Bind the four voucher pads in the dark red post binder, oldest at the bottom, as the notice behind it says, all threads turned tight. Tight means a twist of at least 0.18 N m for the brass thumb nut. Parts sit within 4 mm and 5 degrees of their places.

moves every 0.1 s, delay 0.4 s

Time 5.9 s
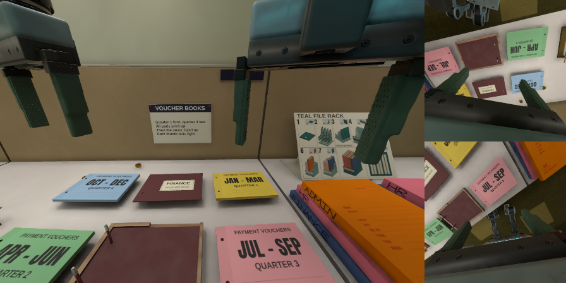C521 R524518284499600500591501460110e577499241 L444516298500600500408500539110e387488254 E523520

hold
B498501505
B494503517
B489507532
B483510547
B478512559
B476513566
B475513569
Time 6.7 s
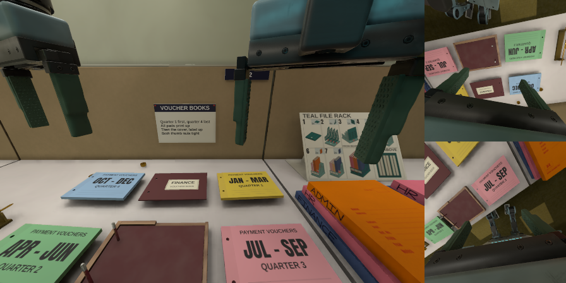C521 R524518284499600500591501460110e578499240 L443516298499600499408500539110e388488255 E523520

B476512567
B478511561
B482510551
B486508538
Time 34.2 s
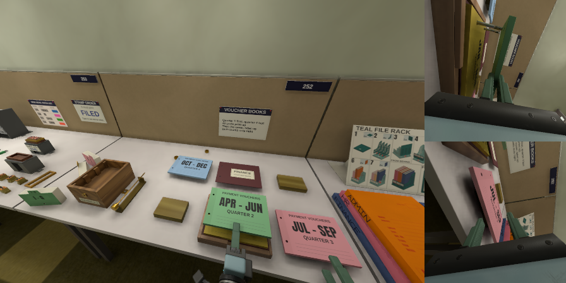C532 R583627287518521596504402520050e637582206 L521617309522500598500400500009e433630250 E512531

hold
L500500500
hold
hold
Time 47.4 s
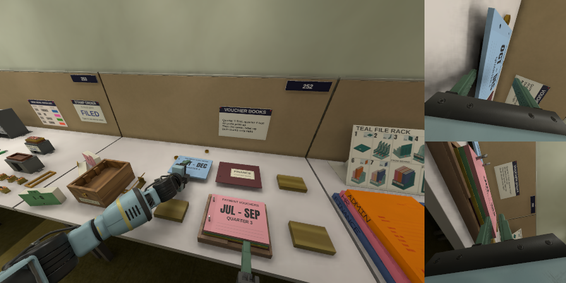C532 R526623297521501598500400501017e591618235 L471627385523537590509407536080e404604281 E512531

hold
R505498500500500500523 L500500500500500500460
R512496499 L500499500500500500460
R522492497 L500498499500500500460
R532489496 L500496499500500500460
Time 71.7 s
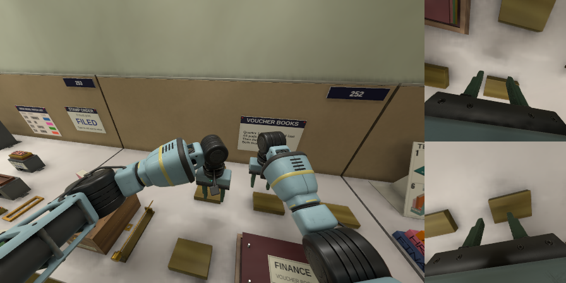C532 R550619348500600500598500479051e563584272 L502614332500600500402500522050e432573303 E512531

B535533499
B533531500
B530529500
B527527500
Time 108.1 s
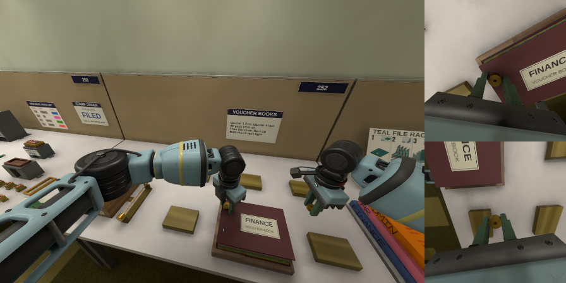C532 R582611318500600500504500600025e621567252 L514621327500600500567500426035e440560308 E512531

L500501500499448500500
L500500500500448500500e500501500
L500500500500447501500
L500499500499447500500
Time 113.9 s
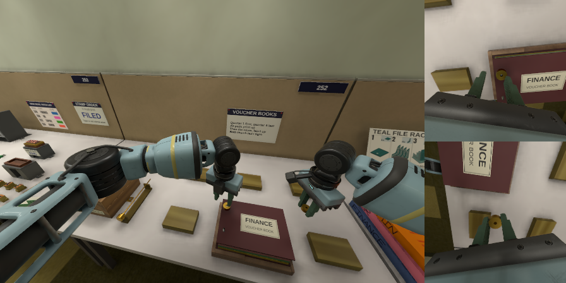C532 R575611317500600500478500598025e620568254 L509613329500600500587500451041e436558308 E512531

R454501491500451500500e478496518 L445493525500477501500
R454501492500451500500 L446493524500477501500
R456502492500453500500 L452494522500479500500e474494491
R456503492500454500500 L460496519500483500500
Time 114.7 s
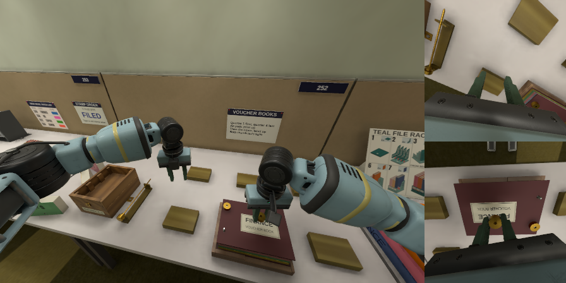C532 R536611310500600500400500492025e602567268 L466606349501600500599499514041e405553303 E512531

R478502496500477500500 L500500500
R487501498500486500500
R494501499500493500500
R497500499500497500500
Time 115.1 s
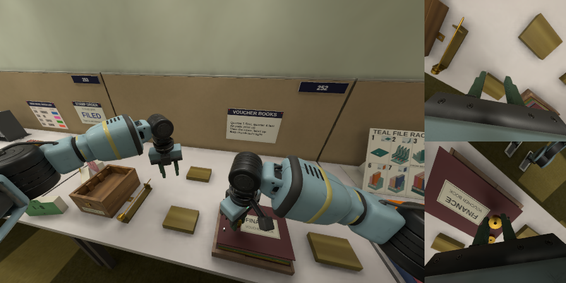C532 R520613307500600500421500438025e590567275 L459606353501600500597499524041e401553301 E512531

hold
hold
hold
R499502501
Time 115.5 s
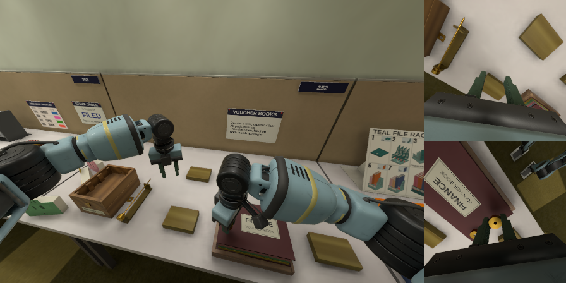C532 R513614306500600500440500420025e584567277 L459606353500600500597500524041e401553301 E512531

R498505501
R495508502
R494509503
R495509502
R496508501
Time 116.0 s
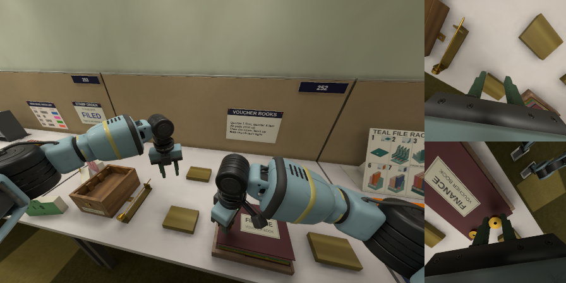C532 R513614306500600500440500420025e584567277 L459606353500600500597500524041e401553301 E512531

R498507501
R499505501
R500503500
R500504500
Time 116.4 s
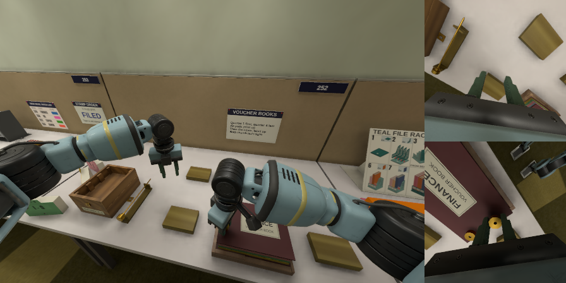C532 R510618307500600500440500420025e582569277 L459606353500600500597500524041e402553301 E512531

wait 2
R500502500
R500501500
R500500500 L500500500
R501500500
R501502500
R501504500
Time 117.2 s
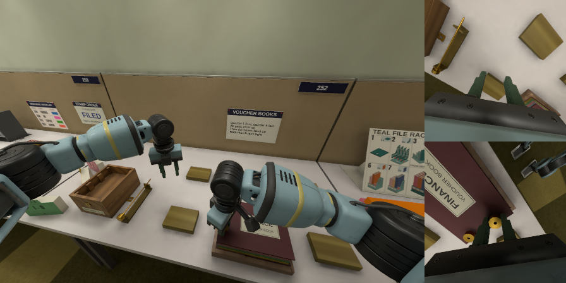C532 R510619307500600500440500420025e581569277 L459606353500600500597500524041e401553301 E512531

hold
R500502500
hold
hold
hold
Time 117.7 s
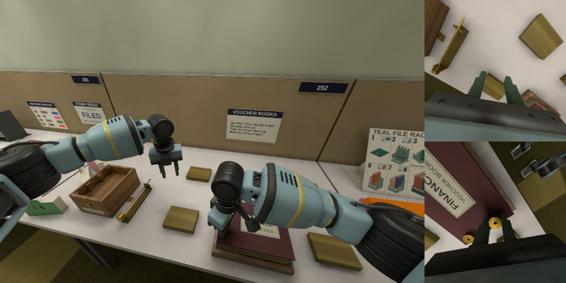C532 R510620307500600500440500420025e581570277 L459606352500600500597500524041e401553301 E512531

R500501501
R500503501500503500500
R501503501500522500500
R501503501500543500500e501505498
R501503501500553500500
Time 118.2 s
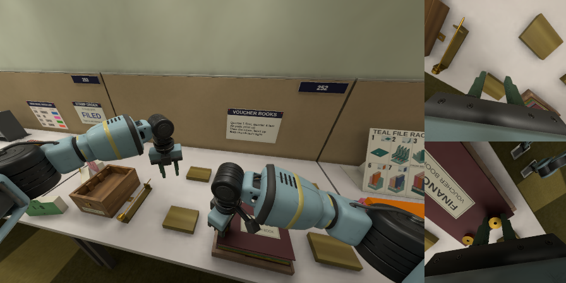C532 R510621307500600500440500420024e581570277 L459606352500600500597500524041e401553301 E512531

R501503501500555500500
R501503501500554500500
R501503501500554500500
R501503501500554500500
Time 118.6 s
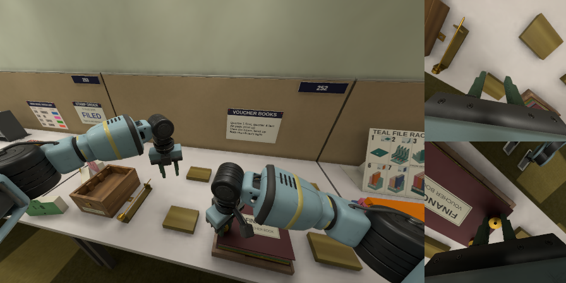C532 R510621307500600500418500443024e581572277 L459606353500600500597500524041e402553301 E512531

R502503501501555500500
R502503501501555500500e499510497
R502503501500554500500
R502503501500554500500
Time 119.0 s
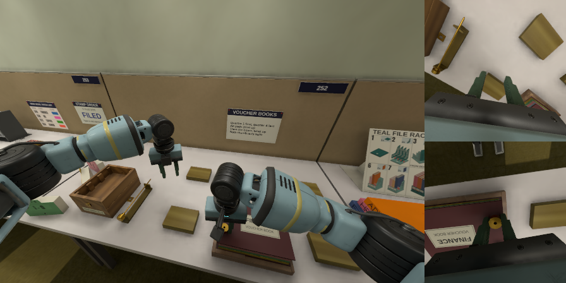C532 R510621307500600500402500520024e580576276 L459606353500600500597500524041e402553301 E512531

R502503501501555500500
R503503501501555500500
R503503501500555500500
R503503501500555500500
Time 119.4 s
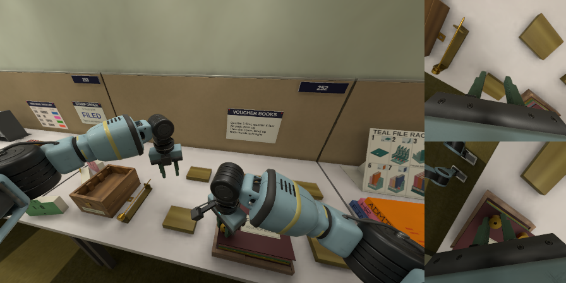C532 R510621307500600500439500579024e579580274 L459606353500600500597500524041e402553301 E512531

R503503500500555500500
R503503500500555500500e495513494
R503503500500554500500
R503503500500554500500
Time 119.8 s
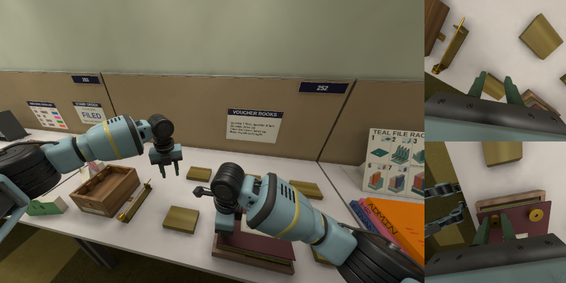C532 R510621307500600500526500597024e576586272 L459606353500600500597500524041e402553301 E512531

R503503500500554500500
R503503500500555500500e495510494
R502503500500555500500e500504497
R502503500500555500500e501502499
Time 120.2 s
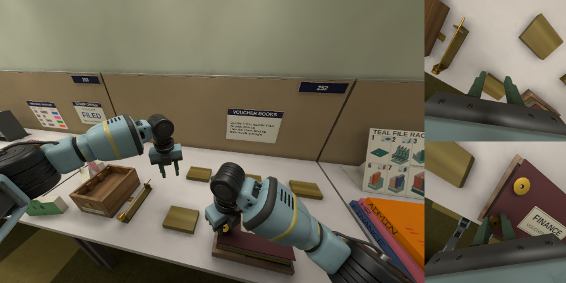C532 R510621307500600500583500556024e573591270 L459606353500600500597500524041e402553301 E512531

R502503500500555500500e502502499
R502503500500555500500e502501498
R502503500500555500500e502501498
R502503500501554500500e502502499
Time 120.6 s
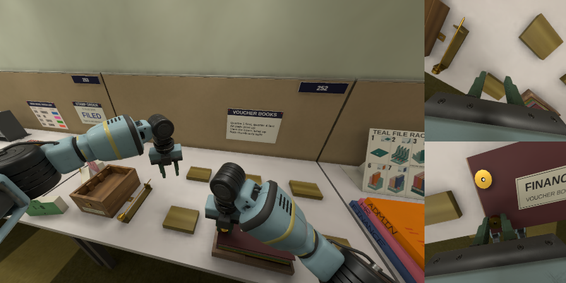C532 R510622308500600500598500479024e570595268 L459606353500600500597500524041e402553301 E512531

R502503500501550500500e502502499
R502503500500532500500
R502503501501512500500
hold
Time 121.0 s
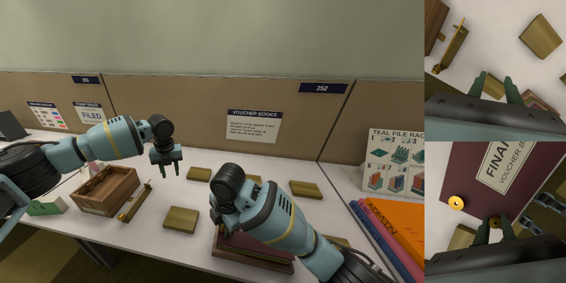C532 R510622308500600500542500409024e570596268 L459606353500600500597500524041e402553301 E512531

hold
R501503501500499500510e505497502
R501503501500493500500e510491504
R500502500501474500500e519474511
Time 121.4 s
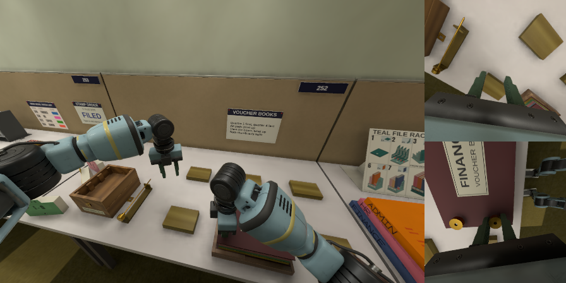C532 R510622307500600500496500400024e570596268 L459606353500600500597500524041e402553301 E512531

R499500500501455500500e525456518
R500500500500448500500e519459515
R501500499499446500500
R501499499499445500500
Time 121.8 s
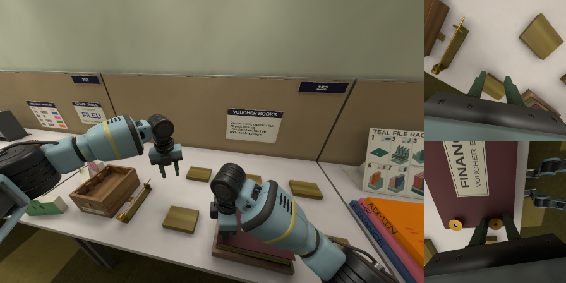C532 R510622307500600499500499400034e572594269 L459606352500600500597500524041e401553301 E512531

R500499500500446500500e503488504
R499499500500446500500
R499500500500445500500
R500500500500445500500
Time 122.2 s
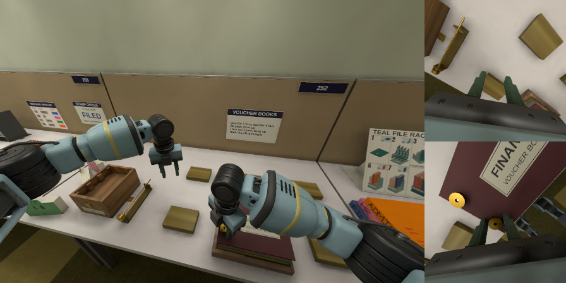C532 R511622308500600500567500426034e579579274 L459606353500600500597500524041e402553301 E512531

R500499500500446500500e502488503
R500499500500446500500
R500499500500446499500
R500500500500445499500
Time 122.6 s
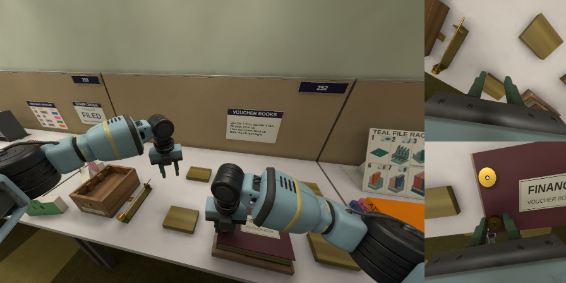C532 R510622307500600500600500499034e581575276 L459606353500600500597500524041e402553301 E512531

R499499500500446500500
R500500500500446500500e501491502
R500500500500446500500
R500499500500445500500
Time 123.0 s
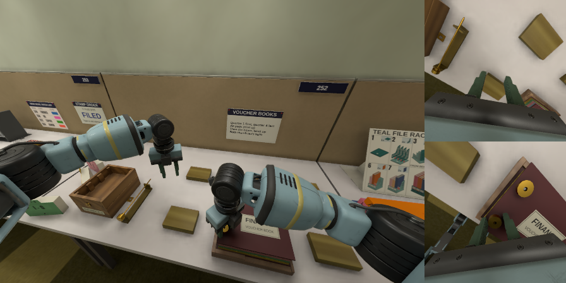C532 R510622307500600500576500565034e581570277 L459606353500600500597500524041e402553301 E512531

R500500499500445500500
R500499500500446499500e499492502
R499499500500446499500
R499500500500446500500
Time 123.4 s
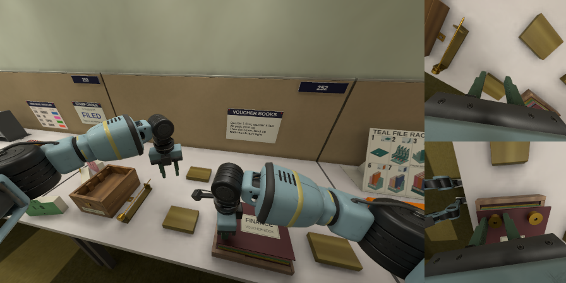C532 R510621307500600500494500600034e582567277 L459606353500600500597500524041e401553301 E512531

R500500500500446500500
R500499500500446500500e500492501
R500499500500446500500
R500500500500446500500
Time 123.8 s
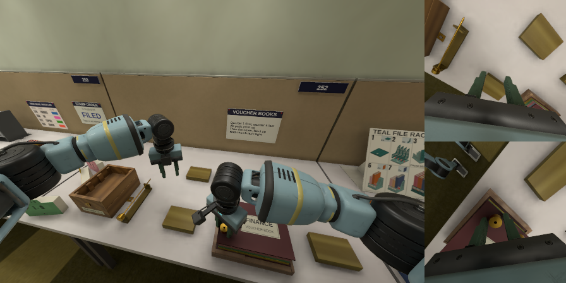C532 R510621307500600500423500563034e582564278 L459606352500600500597500524041e401553301 E512531

R500500500500446499500
R500499500500445499500
R500499500499450500466e500494501
R500500500499467500500
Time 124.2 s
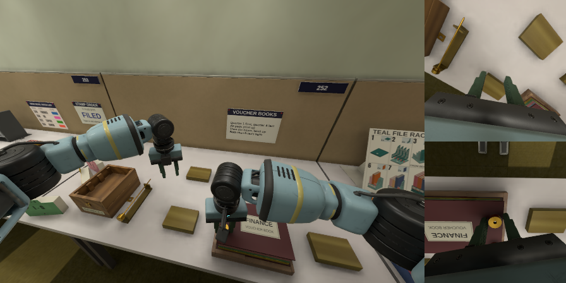C532 R510621307500600500401500486034e582562278 L459606353500600500597500524041e401553301 E512531

R500500500500489500500
R499500499500519500500
R499500499500543500500
R499500499500554501500e501503499
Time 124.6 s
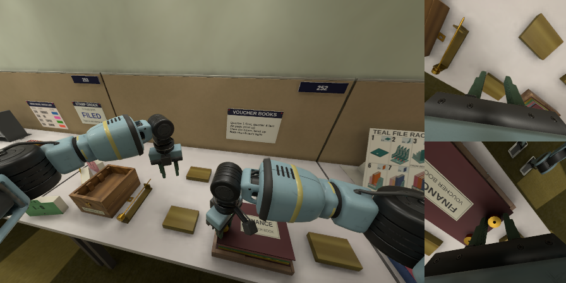C532 R510621307500600500434500425034e582560279 L459606353500600500597500524041e402553301 E512531

R499500499500556501500
R499500499501556500500
R499500499501555500500
R499500499501555500500e501504499
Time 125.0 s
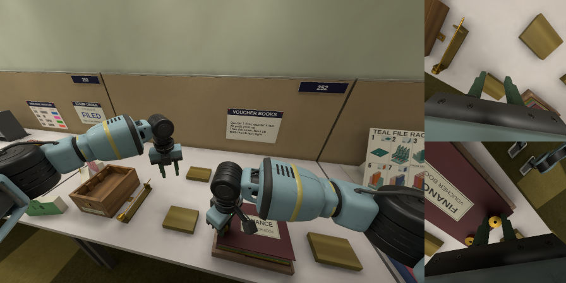C532 R510621307500600500426500433025e581560278 L459606352500600500597500524041e401553301 E512531

R499500499500556500500
R499500499500555500500
R499500499500555500500e500505499
R499500499500555500500
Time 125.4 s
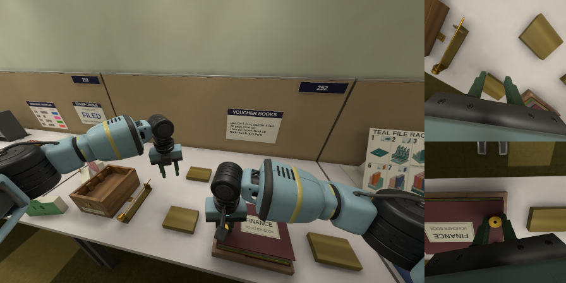C532 R510621307500600500400500510025e582563278 L459606353500600500597500524041e401553301 E512531

R499500499501555500500
R499500499501555500500
R499500499500555500500e500505499
R500500499501556501500
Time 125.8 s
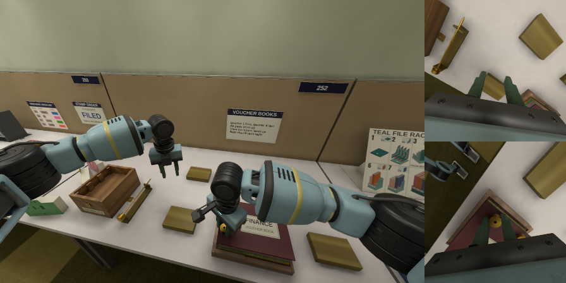C532 R510621307500600500441500581025e581565278 L459606353500600500597500524041e401553301 E512531

R500500499501556500500
R500500499501556500500
R500500500501555500500e499507499
R500500500501556500500
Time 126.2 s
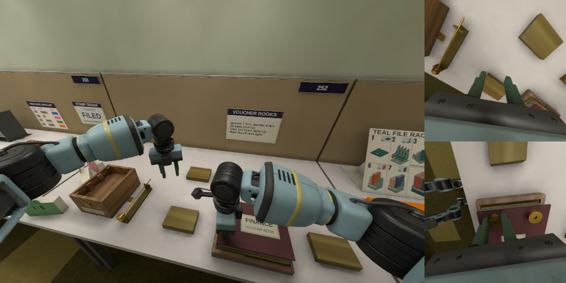C532 R510621307500600499519500598025e581567277 L459606353500600500597500524041e401553301 E512531

R500500500501555500500
R500500500501555500500e498508498
R500500500501555500500
R500500500501556500500
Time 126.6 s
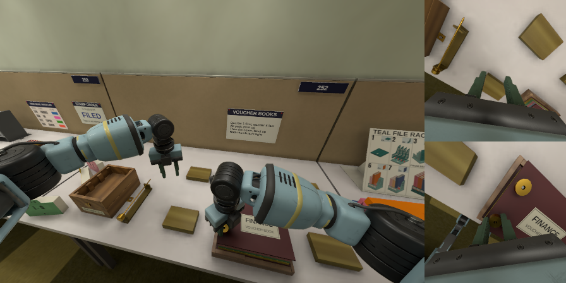C532 R510621307500600499586500552025e581571277 L459606352500600500597500524041e401553301 E512531

R500500500501555500500e498510497
R500500500500555500500
R500500500500555500500
R500500500500555500500e496510497
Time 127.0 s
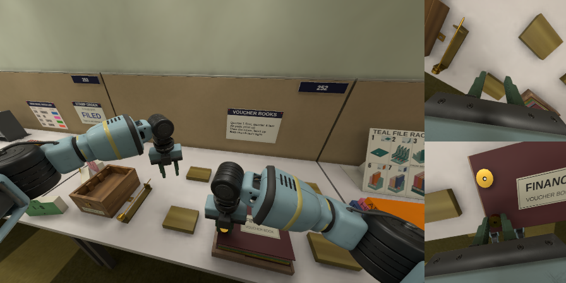C532 R510621307500600499598500482025e580575276 L459606353500600500597500524041e401553301 E512531

R500500500500552500500
R500500500500532500500
hold
hold
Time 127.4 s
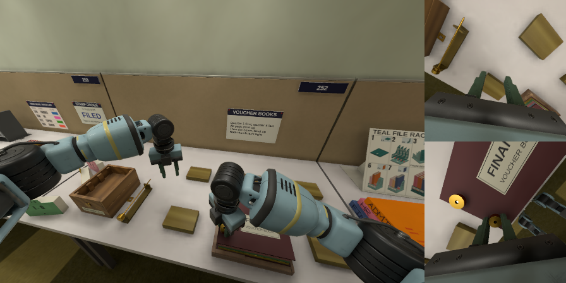C532 R510621307500600500544500410025e579580274 L459606353500600500597500524041e401553301 E512531

hold
R500500500500498500510
R500500500500493500509
R500500500500474500500
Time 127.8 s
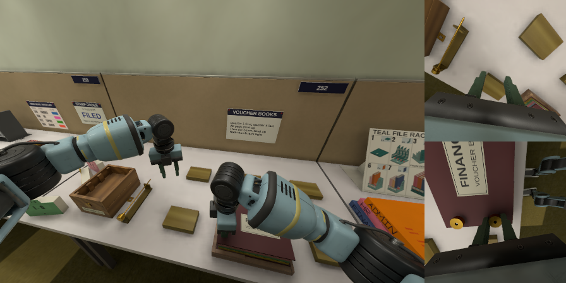C532 R510621307500600500495500400025e578583273 L459606353500600500597500524041e402553301 E512531

R500500500500456500500e504488504
R500500500500448500500
R500500500500445500500
R500500499500446500500
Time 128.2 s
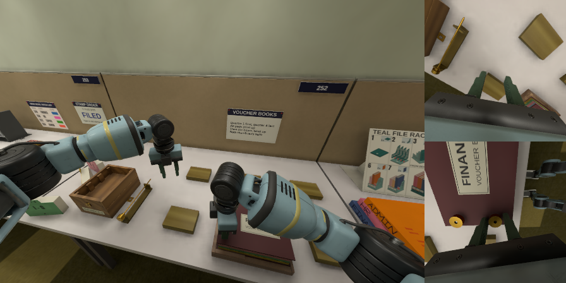C532 R510621307500600500505500400034e578583273 L459606353500600500597500524041e402553301 E512531

R500500500500446500500e503488504
R500500500500446499500
R500500500500445500500
R499499500500446500500
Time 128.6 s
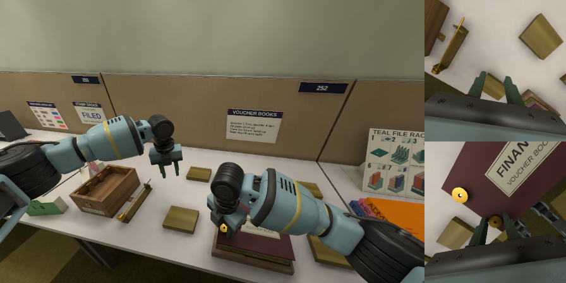C532 R510621307500600500574500433034e579578275 L459606353500600500597500524041e402553301 E512531

R500500500500446500500e501489502
R500500500500446500500
R500500500500446500500
R500500500500446499500
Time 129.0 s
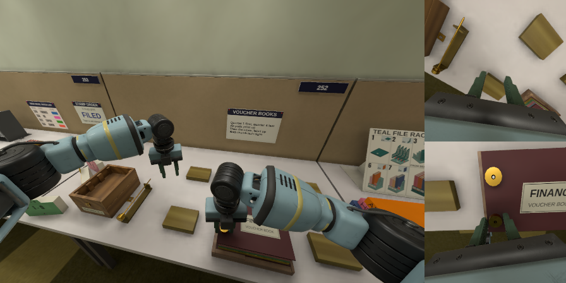C532 R510621307500600500600500509034e581573276 L459606352500600500597500524041e401553301 E512531

R500500500500446499500
R500500500500445500500e501491502
R500500500500446500500
R500500500500446500500
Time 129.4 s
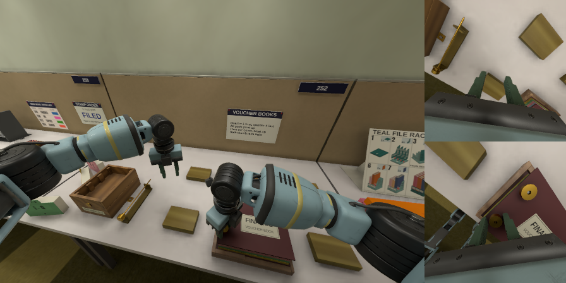C532 R510621307500600500569500572034e581570277 L459606353500600500597500524041e402553301 E512531

R500500500500446500500
R500499500500445499500
R500500500500446499500e499491502
R500500500500445500500
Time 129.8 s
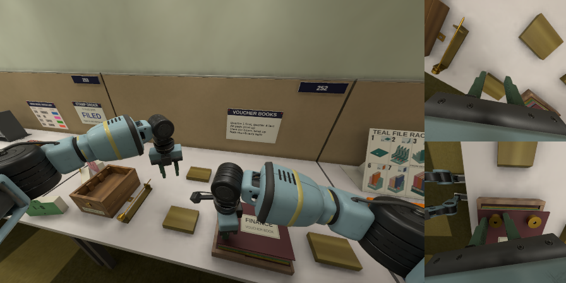C532 R510621307500600500484500599034e582566277 L459606353500600500597500524041e402553301 E512531

R500500500500446500500
R500500499499446500500
R500500500499446500500
R500500500500446500500e500493501
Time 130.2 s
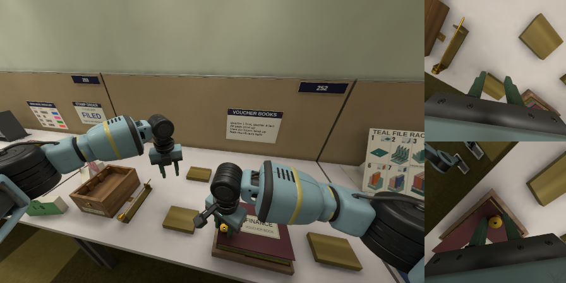C532 R510621307500600500417500555034e582564278 L459606353500600500597500524041e402553301 E512531

R500500500500445500500
R500500500500446500500
R500500500500449500466
R500500500500466500500
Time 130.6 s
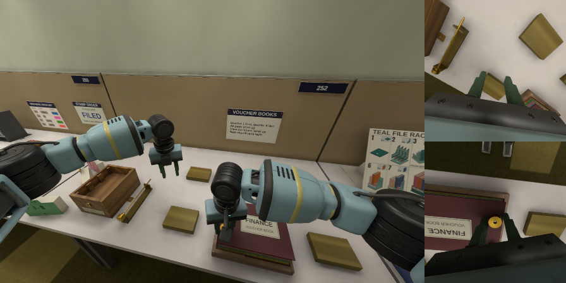C532 R510621307500600499401500487034e582562278 L459606353500600500597500524041e402553301 E512531

R499500499500489500500
R499500499500519500500e500499500
R499500499500543501500
R499500499500554501500
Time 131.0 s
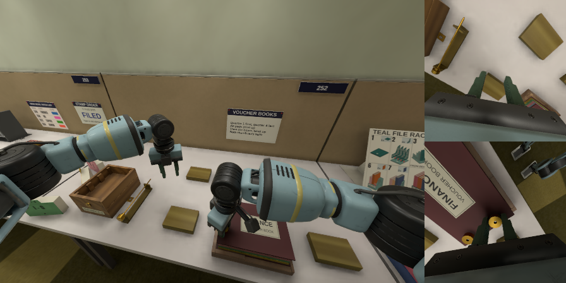C532 R510621307500600500446500416026e582560278 L459606353500600500597500524041e401553301 E512531

R499500500500556501500e500503500
R499500500500556500500
R499500500501556500500
R499500500501555500500
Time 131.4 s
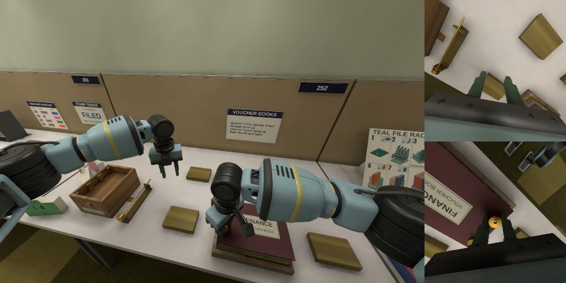C532 R510621307500600500426500433026e582560278 L459606353500600500597500524041e401553301 E512531

R499500500501556500500e501504499
R500500500501556500500
R500500500501555500500
R500500500501555500500
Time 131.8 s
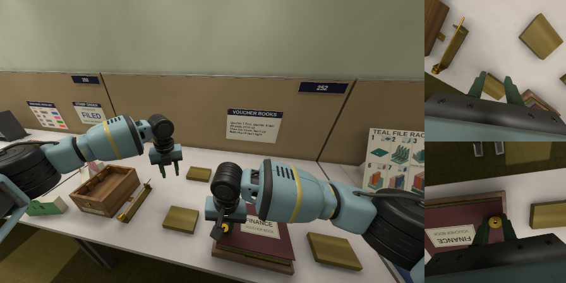C532 R510621307500600499402500520026e581562278 L459606352500600500597500524041e401553301 E512531

R500500500501555500500e500504499
R500500500501556500500
R500500500501555500500
R500500499501555500500
